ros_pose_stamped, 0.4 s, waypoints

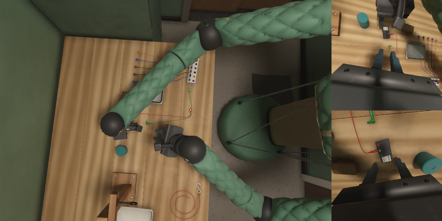R 881 -21 37, 0 0 -100, -4 100 0, 52. L 726 24 149, 56 -26 -79, -28 -95 11, 20. Camera 692 31 1014, 0 -12 -99, -100 5 0
right_pose: {position: {x: 0.8810, y: -0.0206, z: 0.0374}, orientation: {x: 0.022, y: -1.000, z: -0.001, w: 0.000}}
right_gripper: {position: 0.0521}
left_pose: {position: {x: 0.7258, y: 0.0241, z: 0.1488}, orientation: {x: 0.938, y: -0.117, z: 0.310, w: 0.098}}
left_gripper: {position: 0.0200}

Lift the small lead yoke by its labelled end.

right_pose: {position: {x: 0.8791, y: -0.0193, z: 0.0135}, orientation: {x: 0.026, y: -1.000, z: -0.001, w: 0.001}}
left_pose: {position: {x: 0.7257, y: 0.0240, z: 0.1486}, orientation: {x: 0.939, y: -0.118, z: 0.309, w: 0.098}}
